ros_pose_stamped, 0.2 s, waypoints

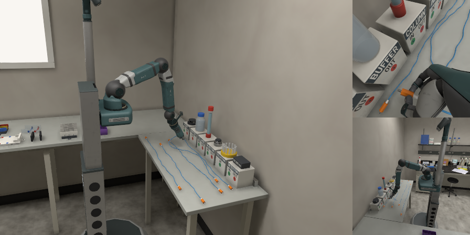R 564 175 74, 40 69 -60, 21 -70 -68, 2, tips 19 33 107, 19 56 108, 6 45 63. Camera -189 -1581 897, 35 87 -34, 93 -36 4
pose: {position: {x: 0.5643, y: 0.1747, z: 0.0742}, orientation: {x: -0.893, y: -0.017, z: -0.232, w: 0.384}}
gripper: {position: 0.0018}
thumb: {thumb_x: 0.0185, thumb_y: 0.0334, thumb_z: 0.1068}
index: {index_x: 0.0185, index_y: 0.0558, index_z: 0.1083}
middle: {middle_x: 0.0064, middle_y: 0.0445, middle_z: 0.0626}

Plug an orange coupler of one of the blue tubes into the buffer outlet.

pose: {position: {x: 0.5755, y: 0.1571, z: 0.0580}, orientation: {x: -0.894, y: 0.064, z: -0.225, w: 0.383}}
gripper: {position: 0.0000}
thumb: {thumb_x: 0.0189, thumb_y: 0.0448, thumb_z: 0.0997}
index: {index_x: 0.0216, index_y: 0.0427, index_z: 0.1008}
middle: {middle_x: 0.0064, middle_y: 0.0446, middle_z: 0.0626}
